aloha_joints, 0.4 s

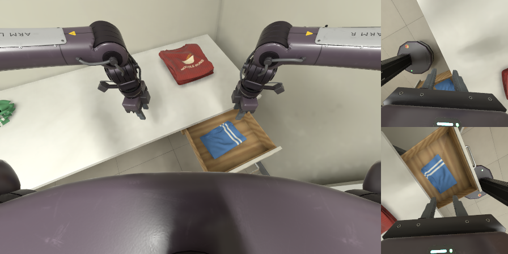R joints 111 44 -117 113 -73 9 66, 442 -194 1039, 0 0 -100, -100 0 0, 41. L joints 110 44 -116 113 -73 8 61, 442 187 1041, 0 0 -100, 100 -9 0, 40. Torso joints 830. Base. Head 0 62. Camera 121 -4 1521, 46 0 -89, 0 -100 0
[1.924, 0.777, -2.028, 1.966, -1.282, 0.148, 1.064, 0.36, 1.937, 0.775, -2.047, 1.964, -1.272, 0.155, 1.149, 0.37, 0.830, 0.000, 0.000, 0.000, 0.001, 1.083]

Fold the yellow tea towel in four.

[1.926, 0.779, -2.027, 1.970, -1.283, 0.147, 1.066, 0.36, 1.939, 0.776, -2.047, 1.969, -1.274, 0.154, 1.152, 0.37, 0.830, 0.012, 0.102, 0.130, 0.001, 1.084]
